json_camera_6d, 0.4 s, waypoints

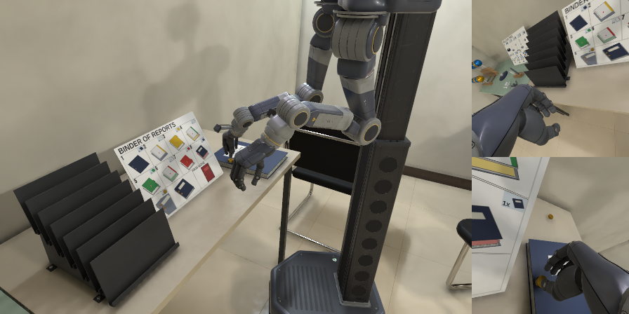R -29 -17 1468, 1 88 47, -42 -42 80, 15, tips 15 32 124, 21 62 125, 4 62 125, -13 63 122, -28 65 109. L 34 71 935, 1 88 47, 99 -9 14, 20, tips 15 -29 124, 21 -64 126, 4 -64 125, -12 -65 122, -28 -67 109. Base. Camera 739, -1 -88 -47
{"right": {"position": [-0.029, -0.017, 1.468], "rotation": [-0.907, 0.206, -0.368, -0.421, -0.419, 0.804], "gripper": 0.015, "thumb": [0.015, 0.032, 0.124], "index": [0.021, 0.062, 0.125], "middle": [0.004, 0.062, 0.125], "ring": [-0.013, 0.063, 0.122], "little": [-0.028, 0.065, 0.109]}, "left": {"position": [0.034, 0.071, 0.935], "rotation": [-0.166, -0.458, 0.873, 0.986, -0.086, 0.142], "gripper": 0.020, "thumb": [0.015, -0.029, 0.124], "index": [0.021, -0.064, 0.126], "middle": [0.004, -0.064, 0.125], "ring": [-0.012, -0.065, 0.122], "little": [-0.028, -0.067, 0.109]}, "base": [0.000, 0.000, 0.000]}

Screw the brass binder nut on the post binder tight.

{"right": {"position": [-0.027, -0.017, 1.467], "rotation": [-0.745, 0.321, -0.585, -0.667, -0.340, 0.663], "gripper": 0.030, "thumb": [0.015, 0.024, 0.124], "index": [0.021, 0.070, 0.126], "middle": [0.004, 0.070, 0.125], "ring": [-0.013, 0.071, 0.122], "little": [-0.028, 0.072, 0.109]}, "left": {"position": [0.034, 0.071, 0.935], "rotation": [-0.168, -0.455, 0.875, 0.986, -0.092, 0.141], "gripper": 0.019, "thumb": [0.015, -0.030, 0.124], "index": [0.021, -0.065, 0.126], "middle": [0.004, -0.064, 0.125], "ring": [-0.013, -0.064, 0.122], "little": [-0.028, -0.067, 0.109]}, "base": [0.000, 0.001, 0.000]}
